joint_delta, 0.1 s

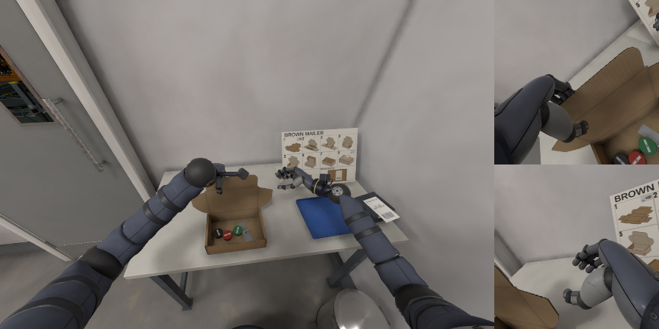R joints 14 35 -9 92 88 -39 9, 604 -215 962, 22 86 -46, 97 -13 22, 45, tips 15 17 124, 21 77 125, 4 77 125, -12 77 122, -28 80 109. L joints 50 16 -50 108 19 -94 48, 565 26 1004, 11 -2 -99, -98 14 -11, 32, tips 15 -23 124, 21 -70 125, 4 -70 125, -12 -71 121, -27 -73 109. Torso joints 734. Base. Camera 135 -12 1456, 76 -11 -64, -14 -99 0

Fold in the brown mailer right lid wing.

R499499499501498501501501t500499500i500500500m500499500r500500500l500500500 L501497498498498500501498t500498500i500502500m500503500r500502500l500503500 B500500500
